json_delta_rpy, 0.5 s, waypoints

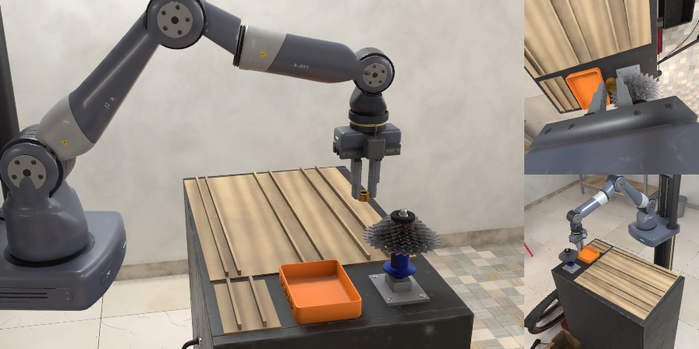R 648 29 169, -1 0 -100, 97 25 -1, 20. Base. Camera 508 -1065 624, -4 93 -36, 100 4 -1

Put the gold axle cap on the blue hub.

{"arm": {"position": {"x": 57.7, "y": -61.6, "z": 21.2}, "rotation": {"roll": 0.0, "pitch": 0.1, "yaw": 0.0}, "grip": 0.09}, "base": {"forward": -0.1, "left": 0.1, "turn_left": 0.0}}
